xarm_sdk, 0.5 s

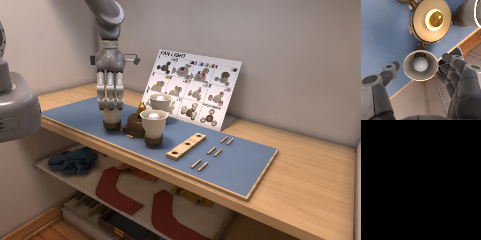R 441 225 135, -2 -4 -100, -42 -90 4, 105, tips 0 -66 176, 30 60 178, 0 62 178, -30 61 178. Base. Camera 77 -645 440, 57 73 -38, 80 -60 6
arm.set_servo_cartesian([440.6, 225.0, 134.9, 177.5, 0.1, -25.1])
arm.set_gripper_position(585)
arm.move_thumb(0.0, -66.2, 175.8)
arm.move_index(30.3, 60.4, 178.4)
arm.move_middle(0.0, 62.0, 178.1)
arm.move_ring(-30.3, 60.5, 178.2)
base.move(0.0, 0.0, 0.0)

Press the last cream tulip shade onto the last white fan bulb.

arm.set_servo_cartesian([399.2, 299.8, 172.7, 178.7, 0.2, -9.4])
arm.set_gripper_position(571)
arm.move_thumb(0.0, -64.0, 175.9)
arm.move_index(30.3, 61.3, 178.3)
arm.move_middle(0.0, 62.3, 177.8)
arm.move_ring(-30.3, 61.1, 177.9)
base.move(0.1, 0.1, 0.0)
